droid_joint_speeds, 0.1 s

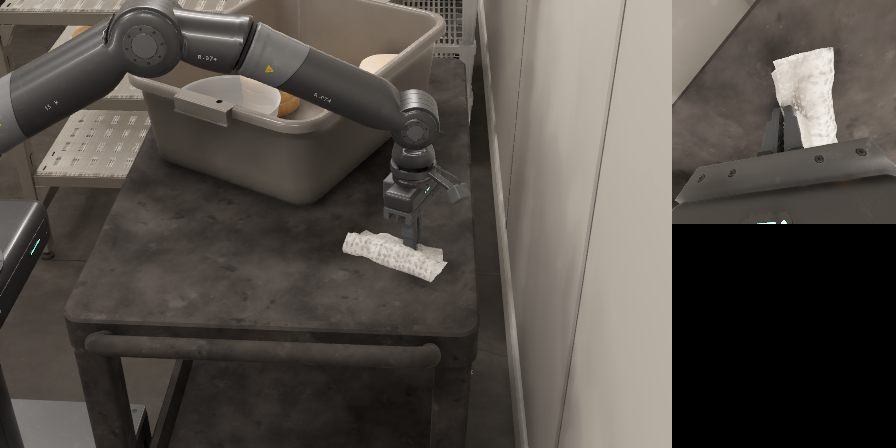R joints -11 56 -7 61 6 63 28, 791 90 838, 1 0 -100, -41 -91 0, 4. Camera 795 -1216 1781, -8 82 -57, 100 8 -2

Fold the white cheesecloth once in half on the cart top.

[0.00, 0.00, 0.00, 0.00, 0.00, 0.00, 0.00, 0.88]
